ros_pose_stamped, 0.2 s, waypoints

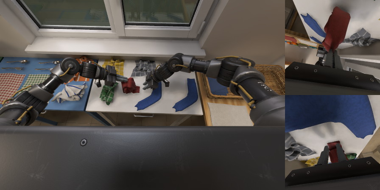R 510 -15 853, 3 53 -85, -100 6 0, 25. L 503 105 946, 12 -81 -58, 99 15 0, 3. Base. Head 0 64. Camera 112 0 1538, 43 0 -90, 0 -100 0
right_pose: {position: {x: 0.5102, y: -0.0150, z: 0.8525}, orientation: {x: -0.657, y: 0.701, z: 0.190, w: 0.201}}
right_gripper: {position: 0.0245}
left_pose: {position: {x: 0.5025, y: 0.1053, z: 0.9455}, orientation: {x: 0.579, y: 0.674, z: -0.299, w: 0.348}}
left_gripper: {position: 0.0034}
base: {forward: 0.0000, left: 0.0000, turn_left: 0.000}
head: {pan: 0.001, tilt: 1.121}

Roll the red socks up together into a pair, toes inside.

right_pose: {position: {x: 0.5115, y: 0.0038, z: 0.8434}, orientation: {x: -0.658, y: 0.700, z: 0.190, w: 0.202}}
left_gripper: {position: 0.0041}
